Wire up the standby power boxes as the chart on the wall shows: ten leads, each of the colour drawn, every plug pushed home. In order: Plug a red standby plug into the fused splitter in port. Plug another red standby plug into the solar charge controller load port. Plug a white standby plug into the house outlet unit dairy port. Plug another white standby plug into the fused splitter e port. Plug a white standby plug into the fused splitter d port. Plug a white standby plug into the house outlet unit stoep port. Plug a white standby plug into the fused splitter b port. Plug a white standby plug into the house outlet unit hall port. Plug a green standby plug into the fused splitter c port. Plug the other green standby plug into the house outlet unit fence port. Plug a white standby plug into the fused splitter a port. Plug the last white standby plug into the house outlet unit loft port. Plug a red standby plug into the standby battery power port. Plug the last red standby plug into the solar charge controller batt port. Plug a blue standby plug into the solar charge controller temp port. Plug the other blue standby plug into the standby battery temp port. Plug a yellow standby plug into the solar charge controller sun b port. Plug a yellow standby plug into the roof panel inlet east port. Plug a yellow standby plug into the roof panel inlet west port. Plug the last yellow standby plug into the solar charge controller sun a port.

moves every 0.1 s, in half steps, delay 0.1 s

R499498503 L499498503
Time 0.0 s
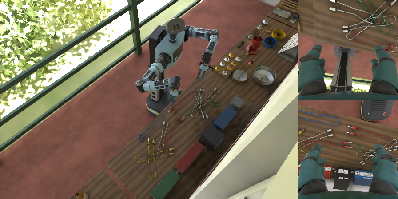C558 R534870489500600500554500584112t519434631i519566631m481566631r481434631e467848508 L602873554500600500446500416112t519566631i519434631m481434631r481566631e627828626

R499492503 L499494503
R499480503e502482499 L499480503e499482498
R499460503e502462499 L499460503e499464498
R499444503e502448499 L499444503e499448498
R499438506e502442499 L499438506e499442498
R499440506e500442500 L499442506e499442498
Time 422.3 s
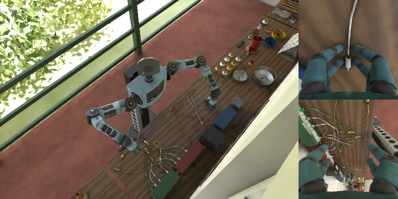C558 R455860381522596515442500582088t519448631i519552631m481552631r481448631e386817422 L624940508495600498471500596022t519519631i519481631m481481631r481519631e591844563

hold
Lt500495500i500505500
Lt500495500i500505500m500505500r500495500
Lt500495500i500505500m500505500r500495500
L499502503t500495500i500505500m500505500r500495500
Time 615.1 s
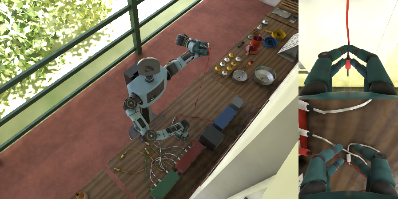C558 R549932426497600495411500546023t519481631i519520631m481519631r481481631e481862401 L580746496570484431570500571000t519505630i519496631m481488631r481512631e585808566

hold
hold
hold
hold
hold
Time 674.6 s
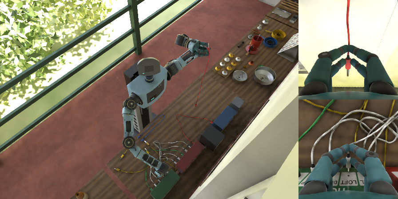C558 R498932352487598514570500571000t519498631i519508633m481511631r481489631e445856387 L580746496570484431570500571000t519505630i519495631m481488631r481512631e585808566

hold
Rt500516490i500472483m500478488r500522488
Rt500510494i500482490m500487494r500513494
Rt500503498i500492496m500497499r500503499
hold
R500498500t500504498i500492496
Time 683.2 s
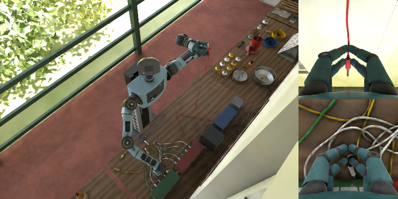C558 R494939356486598514570500571000t519491631i519507631m481508631r481491631e441859389 L580746496570484431570500571000t519505630i519495631m481488631r481512631e585808566

Rt500504501i500495500m500494500r500506500
Rt500505500i500494499m500493499r500507499
R495502503t500506500i500494499m500493499r500508499
R488504508t500504498i500493497m500493497r500508497
R477504516t500508496i500487494m500487494r500513494
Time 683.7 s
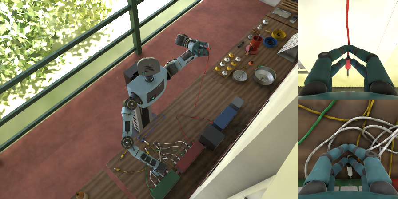C558 R494939356487598513570500571000t519494633i519507633m481507633r481492633e441858389 L580746496570484431570500571000t519505630i519495631m481488631r481512631e585808566

R465504523t500512494i500482491m500481491r500518491
R456504527i500481491m500481491r500519491
R452504530m500481491
R454504528
R462504526
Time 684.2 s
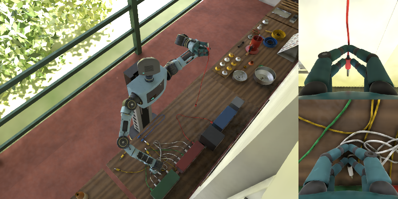C558 R487939361487598513570500571000t519495632i519506633m481507633r481492633e434857389 L580746496570484431570500571000t519505630i519495631m481488631r481512631e585808566

R470504520501500502500
hold
hold
hold
hold
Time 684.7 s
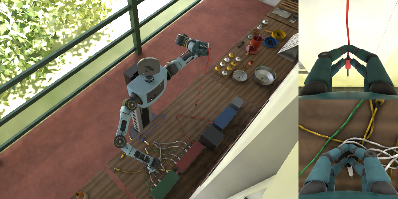C558 R483939363487598513570500571000t519495632i519506633m481507633r481492633e428855390 L580746496570484431570500571000t519505630i519495631m481488631r481512631e585808566

hold
R498500501500500500500
hold
hold
hold
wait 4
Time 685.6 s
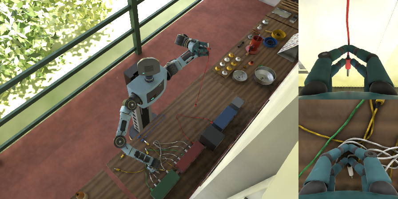C558 R483939363487598513570500572000t519495632i519506633m481506633r481492633e428855390 L580746496570484431570500571000t519505630i519495631m481488631r481512631e585808566

Ri500482491
Rt500505497i500489494m500489494r500512494
Rt500494499i500503497m500502497r500498497
Rt500487499i500513498m500512498r500489498
Rt500487499i500514499m500513498r500488498
Rt500488500m500511500
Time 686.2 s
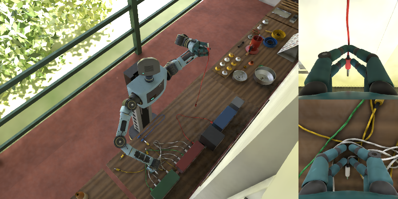C558 R483939363487598513570500572009t519486631i519512631m481512631r481487631e428856390 L580746496570484431570500571000t519505630i519495631m481488631r481512631e585808566

Rt500492500m500505500r500495500
Rr500499500
Ri500499500m500499500
Rt500504499i500494498m500494498r500506498
R497498502501500502500t500509498i500489497m500489497r500511497
R495494503t500510498i500488496m500488496r500512496
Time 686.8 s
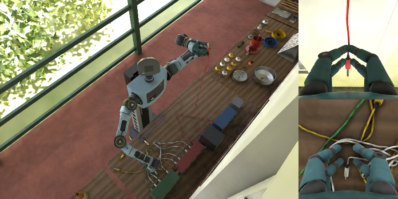C558 R483939363487598513570500571023t519478630i519517630m481518630r481482630e428856390 L580746496570484431570500571000t519505629i519495631m481488631r481512631e585808566

R498486504
R499476503499498498500t500496502i500510503m500509503r500491503
R503468501498494497500r500489504
R507468493493480490500
R517470486487468485500
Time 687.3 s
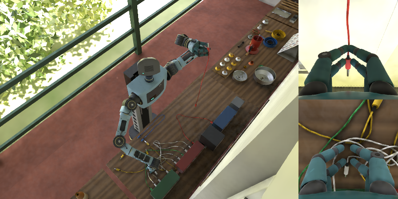C558 R483936363487598512569500572016t519483630i519515630m481515630r481485630e427854390 L580746496570484431570500571000t519505629i519495631m481488631r481512631e585808566

R520480484487466485500
R520488484489474488500
R512494489494484492500
hold
R502498499
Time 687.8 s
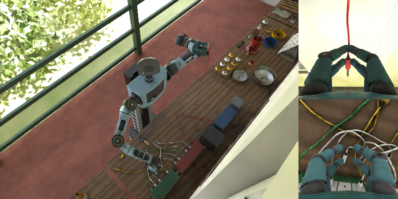C558 R487932360494600504555500584022t519481631i519519631m481519631r481481631e425852390 L580746496570484431570500571000t519505629i519495631m481488631r481512631e585808566

hold
hold
hold
hold
hold
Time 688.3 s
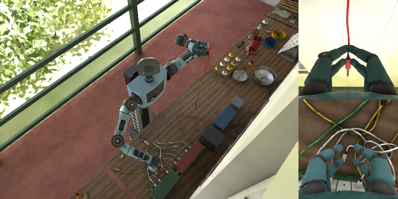C558 R487932360495600503553500585022t519481631i519519631m481519631r481481631e425852390 L580746496570484431570500571000t519505629i519495631m481488631r481512631e585808566

R500498500500508500500
R501498497499516498500
R501498497499526498500
R501498497499532498500
R501498497499536498500
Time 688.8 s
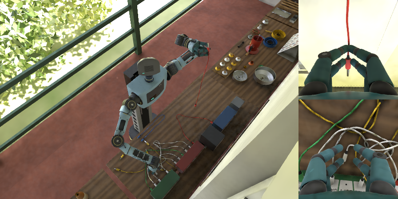C558 R487932359495600503559500580022t519481631i519519631m481519631r481481631e425852390 L580746496570484431570500571000t519505629i519495631m481488631r481512631e585808566

R501498497499536498500
R502498499499532498500
R502498499500526500500
R500498500500518500500
R500498500
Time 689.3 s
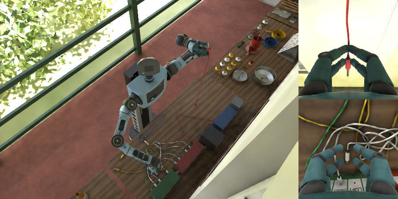C558 R488932359497600504576500564022t519481631i519519631m481519631r481481631e425853390 L580746496570484431570500571000t519505629i519495631m481488631r481512631e585808566

hold
hold
hold
hold
hold
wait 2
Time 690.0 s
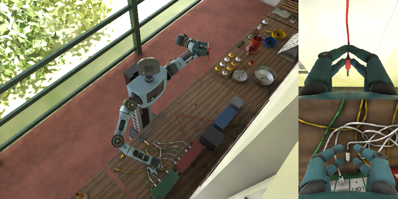C558 R488932358497600504579500561022t519481631i519519631m481519631r481481631e425853390 L580746496570484431570500571000t519505629i519495631m481488631r481512631e585808566

hold
hold
hold
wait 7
R499506496
R501516490
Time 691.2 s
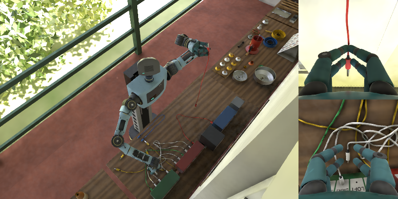C558 R488932358497600504579500561022t519481631i519519631m481519631r481481631e425853390 L580746496570484431570500571000t519505629i519495631m481488631r481512631e585808566

R503528486500498500500
R503534486
R501534490
R499530496
R499522498
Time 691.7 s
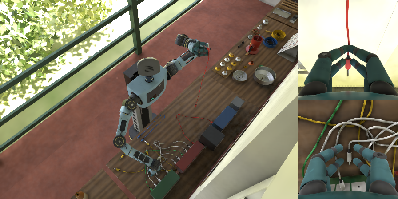C558 R488936356497600505579500562022t519481631i519519631m481519631r481481631e428856390 L580746496570484431570500571000t519505629i519495631m481488631r481512631e585808566

R498514501
R498508501r500499500
hold
hold
hold
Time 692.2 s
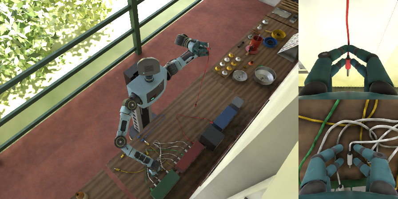C558 R488940355497600504579500562022t519481631i519519631m481519631r481481631e429857390 L580746496570484431570500571000t519505629i519495631m481488631r481512631e585808566

Rt500505500i500495500m500495500r500504500
hold
Rt500505500i500495500m500495500r500505500
Rt500505500i500495500m500495500r500505500
Rt500505500i500495500m500495500r500505500
Rt500505500i500495500m500495500r500505500
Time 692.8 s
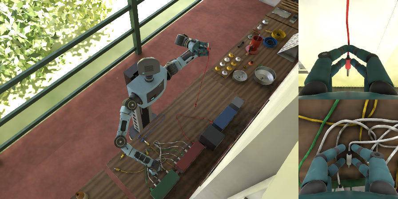C558 R488940356497600504579500562012t519486631i519514631m481516631r481485631e429857390 L580746496570484431570500571000t519505629i519495631m481488631r481512631e585808566

Rt500505500i500495500m500495500r500505500
Rt500505500i500495500m500499500r500499500
Rt500505500i500494500r500499500
Rt500505500i500494499
Rt500506499i500493499
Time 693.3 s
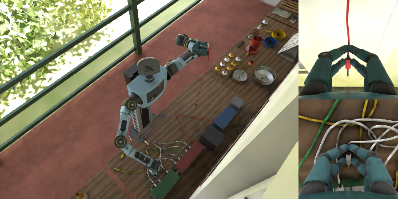C558 R488940356497600504579500562000t519494632i519509632m481514632r481487631e429857390 L580746496570484431570500571000t519505629i519495631m481488631r481512631e585808566

Rt500503498i500495498m500497499r500502499
Rt500510495i500485493m500487495r500513495
Rt500516491i500475486m500477489r500522489
Rt500521489i500469481m500472485r500527485
Ri500470481
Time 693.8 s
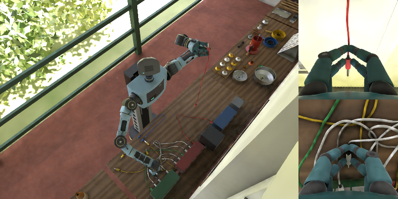C558 R488940356497600504579500562000t519495632i519508633m481512631r481489631e429857390 L580746496570484431570500571000t519505629i519495631m481488631r481512631e585808566

Rt500519489
hold
hold
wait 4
R498488501
R498472501
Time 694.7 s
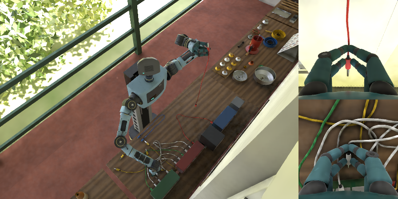C558 R488940356497600504579500562000t519496631i519507632m481511631r481490631e429857390 L580746496570484431570500571000t519505629i519495631m481488631r481512631e585808566

R498446501
R498430501
R499440503
hold
hold
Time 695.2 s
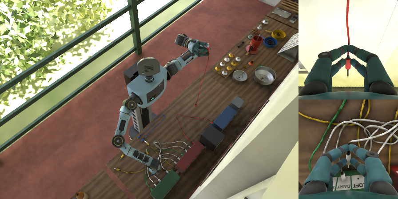C558 R488930355497600504579500562000t519496631i519507632m481511631r481490631e426853390 L580746496570484431570500571000t519505629i519495631m481488631r481512631e585808566

hold
hold
R498498501
hold
hold
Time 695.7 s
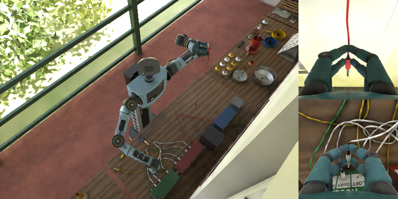C558 R488929355497600504579500562000t519496631i519507632m481511631r481490631e426853389 L580746496570484431570500571000t519505629i519495631m481488631r481512631e585808566

R498498501
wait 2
R498498501
hold
R503498501
R511500498500498500500
